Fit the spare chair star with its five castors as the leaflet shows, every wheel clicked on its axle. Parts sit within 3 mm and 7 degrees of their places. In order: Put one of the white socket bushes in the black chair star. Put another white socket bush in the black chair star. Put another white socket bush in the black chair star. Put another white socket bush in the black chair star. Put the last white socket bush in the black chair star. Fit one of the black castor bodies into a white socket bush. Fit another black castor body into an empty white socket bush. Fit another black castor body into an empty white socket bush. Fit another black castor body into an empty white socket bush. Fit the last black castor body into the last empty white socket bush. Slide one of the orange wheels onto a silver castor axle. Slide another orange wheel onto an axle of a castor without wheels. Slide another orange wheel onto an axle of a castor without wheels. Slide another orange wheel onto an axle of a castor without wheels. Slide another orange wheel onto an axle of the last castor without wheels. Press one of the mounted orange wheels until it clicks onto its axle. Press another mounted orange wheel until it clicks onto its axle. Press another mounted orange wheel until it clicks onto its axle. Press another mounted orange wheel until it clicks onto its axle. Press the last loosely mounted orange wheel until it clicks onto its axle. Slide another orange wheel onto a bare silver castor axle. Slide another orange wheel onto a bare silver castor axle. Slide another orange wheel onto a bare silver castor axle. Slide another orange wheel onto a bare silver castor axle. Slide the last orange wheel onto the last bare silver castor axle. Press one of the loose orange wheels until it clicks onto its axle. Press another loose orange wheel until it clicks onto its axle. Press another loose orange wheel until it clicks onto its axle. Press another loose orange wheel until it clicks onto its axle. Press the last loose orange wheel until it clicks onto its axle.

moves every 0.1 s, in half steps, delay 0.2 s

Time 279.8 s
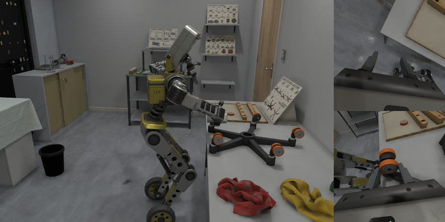C518 R574640626510553584599500488049e511578551 L561616805537593505513500401062e471582803

hold
R500500500
hold
hold
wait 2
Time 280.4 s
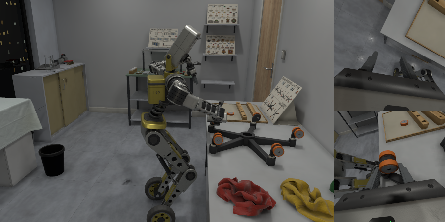C518 R574640628510553584599500488049e512578551 L561616805537593505513500401062e471582803

R500500500500500500515
hold
hold
hold
hold
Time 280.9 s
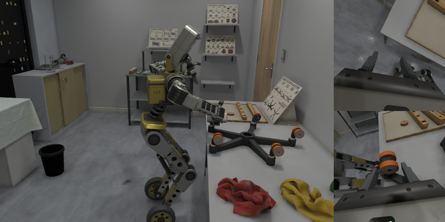C518 R574640628510553584599500488064e512578551 L561616805537593505513500401062e471582803

hold
R499496492
R497488484
R497478470
R497470465497498499500
R503460484491492492500
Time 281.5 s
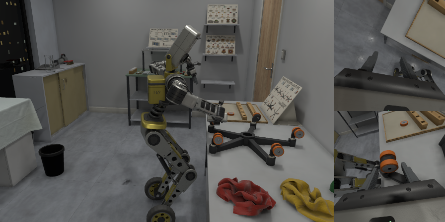C518 R574638625510553584599500488064e510577551 L561616805537593505513500401062e471582803

R513454515483484487500
R523454553473474481500
R530458581467466475500
R534468594463464470500
